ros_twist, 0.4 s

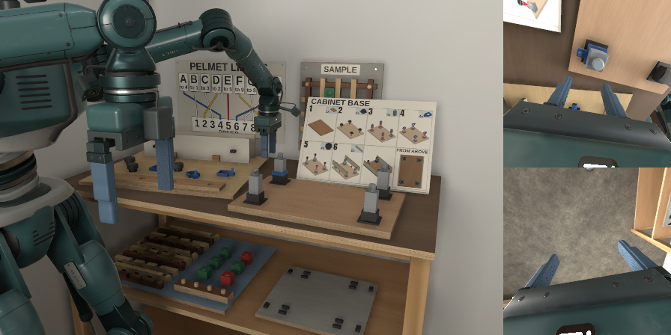R 502 -265 273, 0 0 -100, 0 100 0, 110. L 385 583 114, 0 0 -100, -4 -100 0, 56. Base. Camera 820 -694 462, -35 89 -29, 93 36 0

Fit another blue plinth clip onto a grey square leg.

right_twist: {linear: {x: 0.000, y: 0.000, z: 0.000}, angular: {x: 0.00, y: 0.00, z: 0.00}}
right_gripper: {position: 0.110}
left_twist: {linear: {x: -0.265, y: -0.008, z: -0.023}, angular: {x: 0.00, y: 0.01, z: 0.96}}
left_gripper: {position: 0.056}
cmd_vel: {linear: {x: 0.000, y: 0.000}, angular: {z: 0.000}}
